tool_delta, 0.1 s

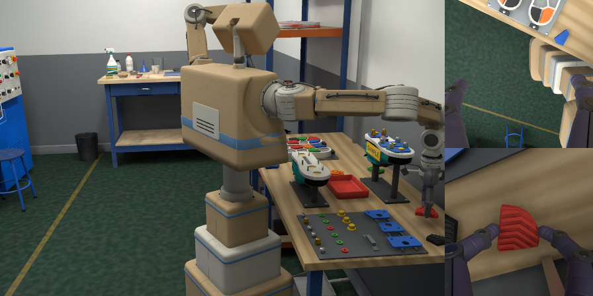R 632 602 1228, 1 100 0, 31 -1 95, 47, tips 0 -32 146, 0 31 146. L 95 265 1930, 0 100 0, 50 0 -86, 126, tips 0 75 146, 0 -74 147. Base. Camera 649, -1 30 95, 100 2 0

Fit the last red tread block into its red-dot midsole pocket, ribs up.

R554502484500500500486t500510498i500486497 L500500500500500500500 B500500500
